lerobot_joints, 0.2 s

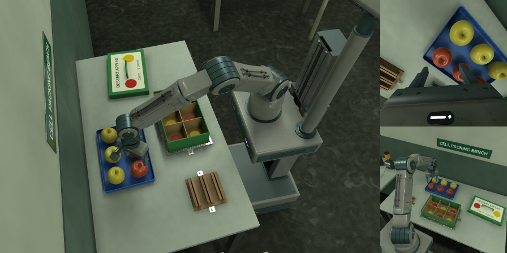R joints -29 46 -23 82 20 57 132, 639 146 122, 0 0 -100, 75 -66 0, 78. Torso joints 535. Base. Camera 552 749 1205, -12 -54 -83, -98 20 0
{"j1.pos": -28.7, "j2.pos": 45.6, "j3.pos": -23.4, "j4.pos": 81.6, "j5.pos": 19.8, "j6.pos": 56.8, "j7.pos": 131.7, "grip.pos": 71, "t1.pos": 534.9, "forward.pos": 0.0, "left.pos": 0.0, "turn_left.pos": 0.0}

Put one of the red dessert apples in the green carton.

{"j1.pos": -28.7, "j2.pos": 46.0, "j3.pos": -23.3, "j4.pos": 81.5, "j5.pos": 19.9, "j6.pos": 56.5, "j7.pos": 131.8, "grip.pos": 71, "t1.pos": 534.8, "forward.pos": 0.1, "left.pos": 0.0, "turn_left.pos": 0.0}
